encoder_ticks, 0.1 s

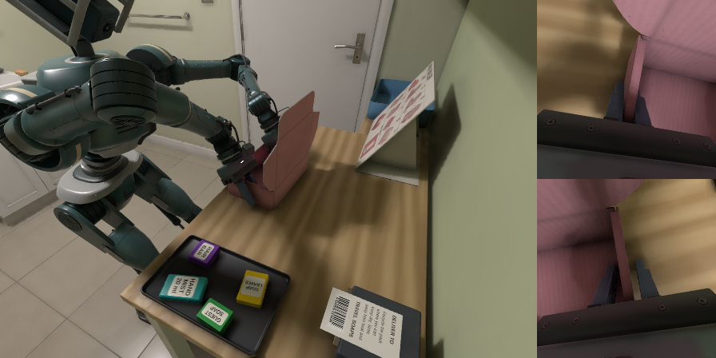R joints 113 7 -127 109 72 -71 119, 468 -63 23, 51 -24 -83, -27 -96 11, 29. L joints 83 47 -94 110 52 -60 56, 540 152 24, 57 -17 -81, -29 -96 0, 10. Torso joints 286. Base. Camera 643 -589 509, -20 77 -61, 97 23 -2
3338,2132,603,3289,2868,1242,3399,29,2988,2587,978,3299,2642,1366,2690,10,286,0,0,2048

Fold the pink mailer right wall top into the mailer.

3335,2126,600,3285,2865,1240,3402,29,2963,2573,955,3287,2582,1372,2710,27,284,0,0,2048
